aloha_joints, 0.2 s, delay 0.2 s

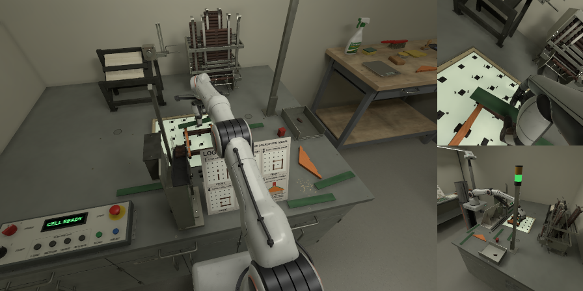R joints -4 71 33 -18 59 -11, 892 70 892, -21 0 -98, 98 0 -21, 14, tips 24 42 155, 25 91 156, 9 64 89, -15 61 79, -31 59 72. Torso joints 575. Base. Head -12 47. Camera 21 140 1641, 67 -14 -73, -21 -98 0
[-0.064, 1.243, 0.583, -0.312, 1.030, -0.191, 0.11, 0.024, 0.042, 0.155, 0.025, 0.091, 0.156, 0.009, 0.064, 0.089, -0.015, 0.061, 0.079, -0.031, 0.059, 0.072, 0.575, 0.000, 0.000, 0.000, -0.208, 0.821]

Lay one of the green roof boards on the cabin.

[-0.061, 1.240, 0.589, -0.309, 1.025, -0.193, 0.00, 0.026, 0.049, 0.151, 0.026, 0.086, 0.155, 0.009, 0.064, 0.088, -0.015, 0.062, 0.079, -0.030, 0.059, 0.073, 0.575, 0.000, 0.000, 0.000, -0.205, 0.819]
